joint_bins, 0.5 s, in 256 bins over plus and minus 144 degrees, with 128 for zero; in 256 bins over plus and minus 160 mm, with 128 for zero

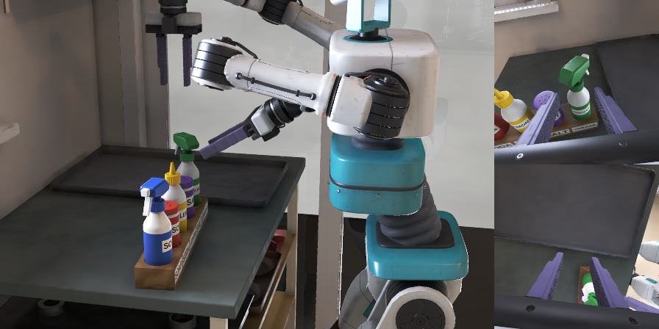R joints 114 35 -92 72 105 -107 134, 528 -237 301, 0 0 -100, -100 9 0, 48. L joints 103 -5 -105 126 44 -104 126, 409 -57 186, 85 -8 -52, -10 -100 0, 62. Torso joints 339. Base. Camera 113 1601 701, 12 -94 -31, -99 -13 0

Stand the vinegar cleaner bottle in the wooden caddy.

128 128 128 129 128 128 128 95 130 128 128 128 129 128 129 124 128 126 128 128
